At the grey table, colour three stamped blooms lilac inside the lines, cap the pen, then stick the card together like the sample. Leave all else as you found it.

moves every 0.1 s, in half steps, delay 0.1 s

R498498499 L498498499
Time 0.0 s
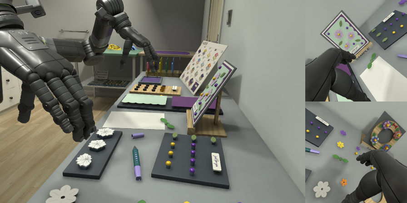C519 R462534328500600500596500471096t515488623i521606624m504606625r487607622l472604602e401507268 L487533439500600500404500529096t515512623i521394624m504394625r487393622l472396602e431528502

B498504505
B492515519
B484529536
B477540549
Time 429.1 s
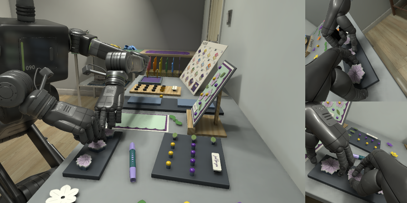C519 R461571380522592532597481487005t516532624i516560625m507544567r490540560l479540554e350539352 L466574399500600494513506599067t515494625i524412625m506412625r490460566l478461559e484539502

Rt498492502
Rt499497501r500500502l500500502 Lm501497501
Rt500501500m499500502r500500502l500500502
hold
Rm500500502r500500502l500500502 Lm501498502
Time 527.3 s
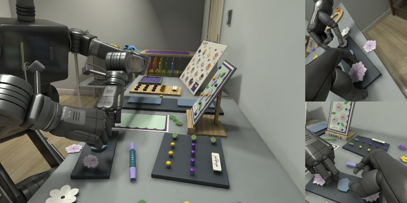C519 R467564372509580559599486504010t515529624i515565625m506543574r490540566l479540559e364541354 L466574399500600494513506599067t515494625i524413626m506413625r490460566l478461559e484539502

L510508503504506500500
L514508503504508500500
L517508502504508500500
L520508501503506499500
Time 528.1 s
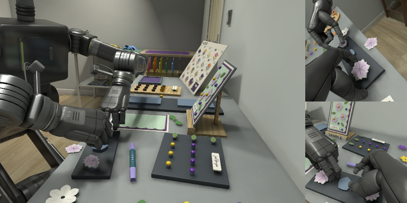C519 R467564372509580559599486504010t515529624i515565625m506543574r490540566l479540559e364541354 L470574399499600495524505597068t515494625i524411626m508412625r490460566l478461559e483538501

L520510501504506500500i499502500m497500501
L519510503
L513510505503502499500t500497500m499502500
L509510505t499493500i500503500m500505499r500500498l501500498
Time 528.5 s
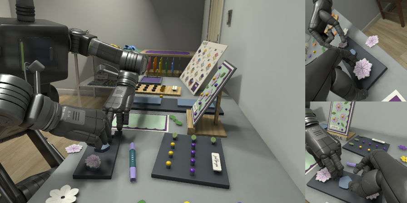C519 R467564372509580559599486504010t515529624i515565625m506543574r490540566l479540559e364541354 L473574398499600495529505596068t516494625i524411625m506411626r490460566l478461559e483538500

L507502504t499488500i500505500m500507499r500500497
L504492505t499494500i500503500m499505500l501500497
L503478504t498495500r500500497
L500464504t498503499i500501500m500497500r500500502l500500502
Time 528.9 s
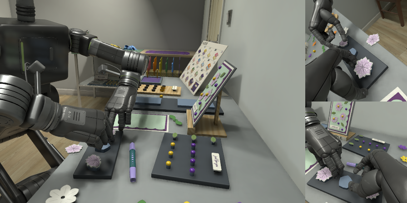C519 R467564372509580559599487504010t515529624i515565625m506543574r490540566l479540559e364541354 L474573398499600496528504596060t516489625i523413625m506416625r490460563l479461557e483537499

L497454505i501499500r500500502l500500502e506472497
R498496504 L499452511t500505500
L502454522i500499500r500500502l500500501
L505458534r500500501
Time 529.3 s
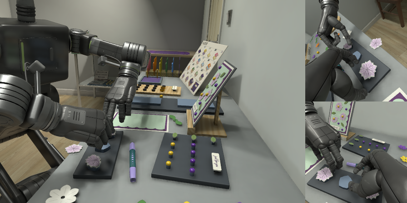C519 R467564372509580559599486504010t515529624i515565625m506543574r490540566l479540559e364541354 L474565399499600496528504596066t514493624i524413625m506413625r490460565l479461559e485532501

L506466546
L506472557
L507478560
L506484557
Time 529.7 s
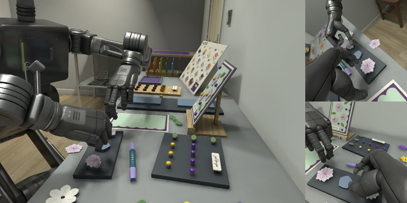C519 R467564372509580559599486504010t515529624i515565625m506543574r490540566l479540559e364541354 L475558409499600496528504596066t515494625i524413625m506413625r490460566l479461559e487530510

L504492545
L502494530
L501496516
hold
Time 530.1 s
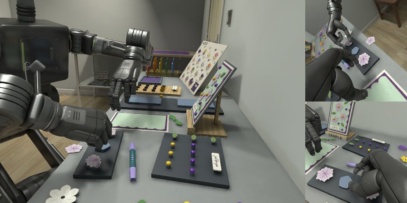C519 R467564372509580559599486504010t515529624i515565625m506543574r490540566l479540559e364541354 L476557417499600496528504596066t515494625i524413625m506413625r490460566l479461559e488531516

hold
hold
R495494513t501494500i500506500 L501496507
R493492526t501488500i500512500 L503494515
R490488542t500484500i499516500 L505492525
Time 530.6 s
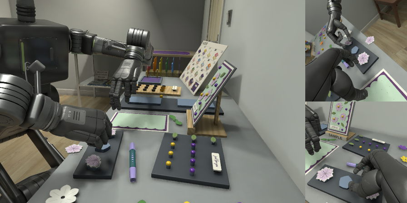C519 R467563373509580559599486504014t515526624i515567625m506543574r490540566l479540559e363541354 L477557417499600496528504596066t515494625i524413625m506413625r490460566l479461559e489531517

R487484556 L508492533
R483482559496502498500i500506500 L510490537e502492530
R484486553493504496500 L511490535
R488492541486508493500 L507490526
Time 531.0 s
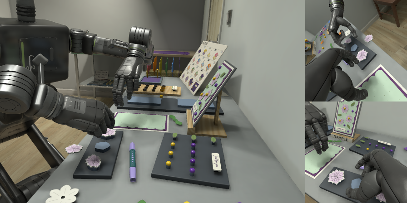C519 R464561383510581558599486503035t515512624i515581625m506543574r490540566l479540559e359540353 L478555424499600496528504596066t515494625i524413625m506413625r490460566l479461559e489530523

R489498530478512491500 L504496518
R491500522472514488500 L502496510
R493500519471516487500
R494502517469516486500
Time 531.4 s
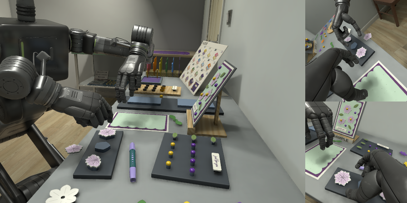C519 R463561388520588543598479498036t515512624i515581625m506543574r490540566l479540559e353538352 L479554427499600496528504596066t515494625i524413625m506413625r490460566l479461559e489530525

R494504517469516486500
R494504517468518488500
R494504517468518488500
R493504519469518486500e507514504
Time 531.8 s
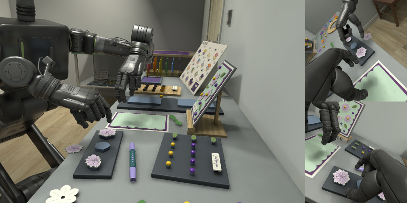C519 R462562391533593517594468491036t515512624i515581625m506543574r490540566l479540559e352539352 L479554427499600496528504596066t515494625i524413625m506413625r490460566l479461559e489530525

R494508517469516486500
R495512513474514489500
R497520510481510493500
R497530505489506494500
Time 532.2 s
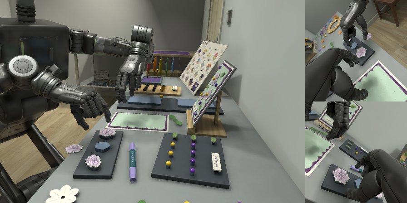C519 R461565393541591497590459489036t515512624i515581625m506543574r490540566l479540559e354543353 L479554427499600496528504596066t515494625i524413625m506413625r490460566l479461559e489530525

R498534504
R499530502
R500520500
R500512500
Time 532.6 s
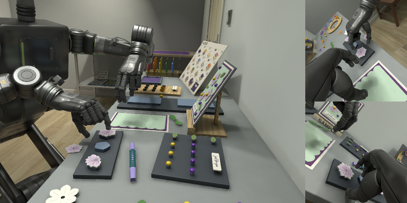C519 R461571393542590495590457488036t515512624i515581625m506543574r490540566l479540559e353547355 L479554427499600496528504596066t515494625i524413625m506413625r490460566l479461559e489530525

R502504501
R506500501
R512498499
R514498498
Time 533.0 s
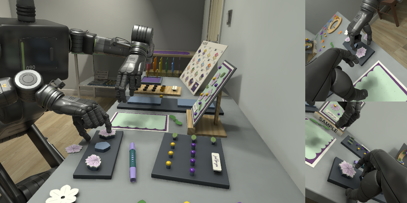C519 R463572393542590495590457489036t515512624i515581625m506543574r490540566l479540559e354548355 L479554427499600496528504596066t515494625i524413625m506413625r490460566l479461559e489530525

R516498499
R516496499
R519498498t501504500
R520500497t501507500
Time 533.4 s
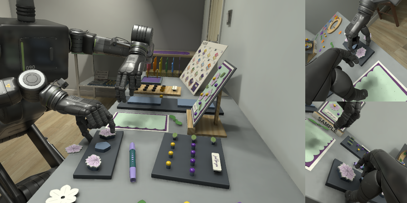C519 R465572392542591495590458488042t515505624i515581625m506543574r490540566l479540559e357548356 L479554427499600496529504596066t515494625i524413625m506413625r490460566l479461559e489530525

R519500498t501509500
R516500499t500511501
R512500499t500512501
Rt500513500
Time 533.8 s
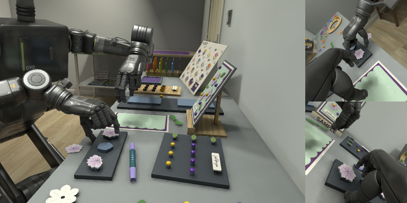C519 R468572392542591495590458488041t515506624i515581625m506543574r490540566l479540559e359548356 L479554427499600496528504596066t515494625i524413625m506413625r490460566l479461559e489530525

Rt500513500
Rt500512499
hold
Rt499510499
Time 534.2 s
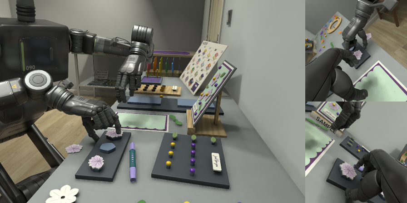C519 R468573392542591495590458488035t516512625i515581625m506543574r490540566l479540559e359549356 L479554427499600496528504596066t515494625i524413625m506413625r490460566l479461559e489530525

hold
R500492500t499507500
R497490501
R495482502t499505500
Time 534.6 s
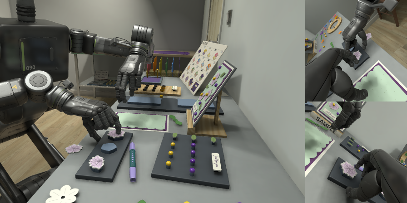C519 R469572392542591495590458488032t515515624i515581625m506543574r490540566l479540559e359548356 L479554427499600496528504596066t515494625i524413625m506413625r490460566l479461559e489530525

R491474500499500502500t499503500
R486468497499498506500t500498500
R479468493501498512500t500494500
R472476485502496519500t501493500e490454484
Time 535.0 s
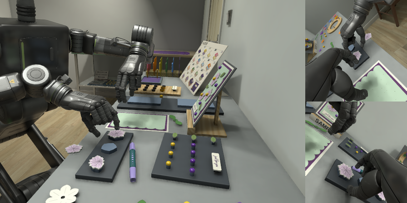C519 R467567391540592495591460489029t515518624i515581625m506543574r490540566l479540559e358544354 L479554427499600496528504596066t515494625i524413625m506413625r490460566l479461559e489530525

R465484477502494526500
R460492473503492533500t500497500
R457498471504492536500
R460500473502492535500
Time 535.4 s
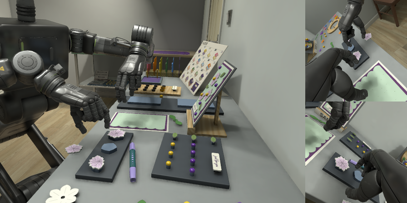C519 R458565386519598498598481493035t515512624i515581625m506543574r490540566l479540559e356535351 L479554427499600496528504596066t515494625i524413625m506413625r490460566l479461559e489530525

R463500476502494530500
R473498484501496523500
R480498490501496516500
hold
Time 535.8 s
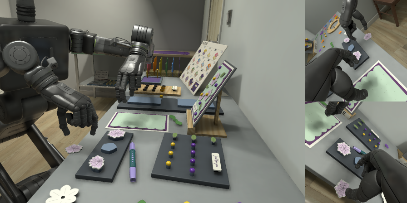C519 R451566382503600500600497496035t515512624i515581625m506543574r490540566l479540559e355531351 L479554427499600496528504596066t515494625i524413625m506413625r490460566l479461559e489530525

R496498500
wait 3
Rt500498500i500503500
Rt500492501i500510501
Rt500483500i500516500
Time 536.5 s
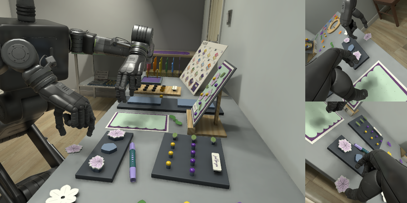C519 R450566382500600500600500497037t515511625i515583625m506543574r490540566l479540559e355531351 L479554427499600496528504596066t515494625i524413625m506413625r490460566l479461559e489530525

Rt500480499i500517499
Rt500484498i500515498
hold
hold
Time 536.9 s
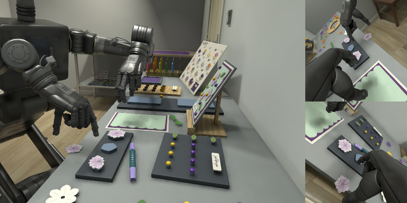C519 R450566382500600500600500497069t515490624i515604624m506543574r490540566l479540559e355531351 L479554427499600496528504596066t515494625i524413625m506413625r490460566l479461559e489530525

hold
Rt500501500i500498500
R497500501t500506501i500493501
R497502501501496498500t500512501i500488501
R497502501502494496500t500514500i500491500
